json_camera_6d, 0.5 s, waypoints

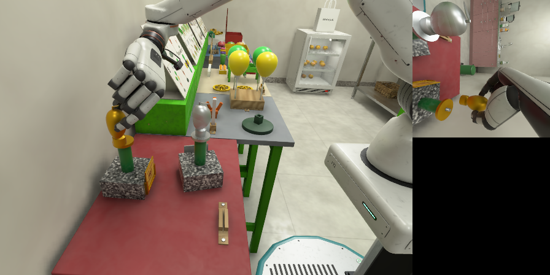R -207 -45 557, -66 75 4, 50 48 -72, 26, tips 22 33 176, 22 97 178, 9 64 89, -14 61 79, -31 59 72. Base. Camera 506, 4 -85 -52
{"arm": {"position": [-0.207, -0.045, 0.557], "rotation": [0.566, 0.455, 0.688, 0.499, 0.475, -0.725], "gripper": 0.026, "thumb": [0.022, 0.033, 0.176], "index": [0.022, 0.097, 0.178], "middle": [0.009, 0.064, 0.089], "ring": [-0.014, 0.061, 0.079], "little": [-0.031, 0.059, 0.072]}, "base": [0.000, 0.000, 0.000]}

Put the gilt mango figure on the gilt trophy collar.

{"arm": {"position": [-0.215, -0.072, 0.596], "rotation": [0.594, 0.473, 0.651, 0.444, 0.481, -0.755], "gripper": 0.011, "thumb": [0.022, 0.045, 0.174], "index": [0.023, 0.086, 0.176], "middle": [0.009, 0.064, 0.090], "ring": [-0.014, 0.062, 0.079], "little": [-0.030, 0.059, 0.073]}, "base": [0.000, 0.000, 0.001]}
